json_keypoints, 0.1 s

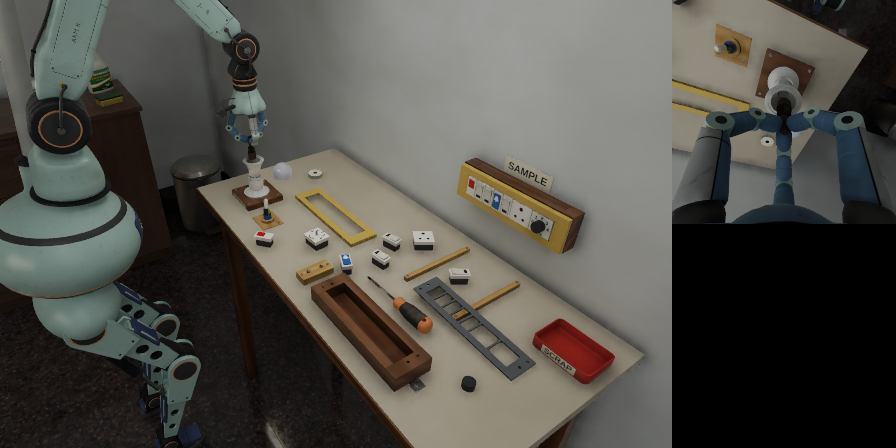R 398 -27 973, 0 1 -100, 17 98 0, 6, tips 0 -11 131, 11 6 132, -8 5 132. Base. Camera -70 -1150 1529, 45 69 -57, 83 -55 0
{"arm": {"points": [398.6, -28.0, 1093.2, 396.2, -40.0, 973.2, 400.7, -14.8, 973.3], "thumb": [0.0, -11.0, 131.4], "index": [10.6, 6.2, 131.6], "middle": [-8.0, 4.5, 131.8]}, "base": [0.0, 0.0, 0.000]}

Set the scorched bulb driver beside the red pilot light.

{"arm": {"points": [399.2, -28.5, 1099.8, 397.0, -37.7, 979.7, 400.4, -18.0, 979.8], "thumb": [0.0, 1.7, 122.4], "index": [-6.8, -3.8, 116.8], "middle": [9.4, -5.4, 116.0]}, "base": [-0.2, 0.1, 0.000]}
